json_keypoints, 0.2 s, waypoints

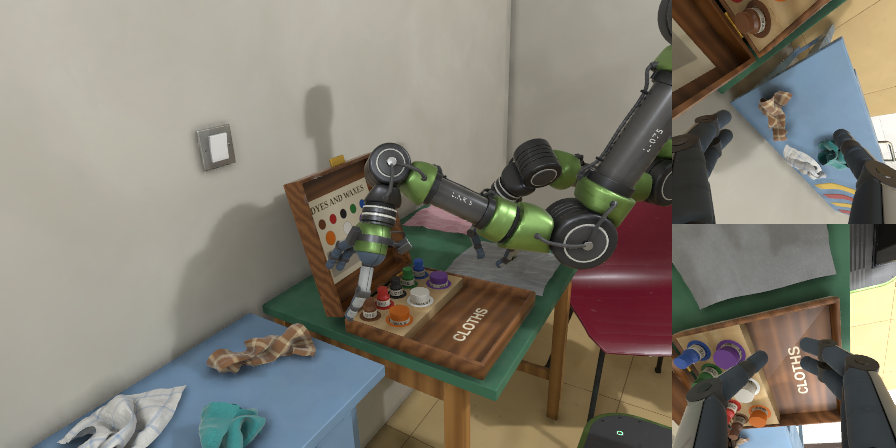R 415 189 898, 7 4 -100, -99 14 -7, 35, tips 0 -26 145, 12 25 147, -12 25 146. L 564 537 949, 51 13 -85, -71 62 -33, 112, tips 0 64 146, 12 -65 147, -12 -65 147. Base. Camera 68 1128 1357, 61 -72 -34, -78 -62 -10
{"right": {"points": [406.6, 183.8, 1017.4, 442.3, 185.1, 899.6, 388.4, 192.7, 896.0], "thumb": [0.0, -26.4, 145.3], "index": [11.5, 25.3, 146.8], "middle": [-11.5, 25.0, 146.4]}, "left": {"points": [503.4, 521.2, 1051.5, 517.2, 578.3, 927.9, 611.1, 496.3, 970.7], "thumb": [0.0, 64.2, 145.9], "index": [11.5, -64.7, 147.0], "middle": [-11.5, -64.7, 147.0]}, "base": [0.0, 0.0, 0.000]}

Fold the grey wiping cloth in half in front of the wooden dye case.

{"right": {"points": [408.1, 165.7, 1019.7, 445.7, 163.8, 902.4, 390.7, 172.7, 897.9], "thumb": [0.0, -27.1, 145.3], "index": [11.5, 26.4, 146.8], "middle": [-11.5, 25.5, 146.4]}, "left": {"points": [502.5, 485.8, 1047.4, 527.7, 540.4, 926.1, 601.7, 446.1, 964.2], "thumb": [0.0, 60.2, 145.9], "index": [11.5, -60.7, 147.0], "middle": [-11.5, -60.7, 147.0]}, "base": [-0.1, 0.0, 0.000]}
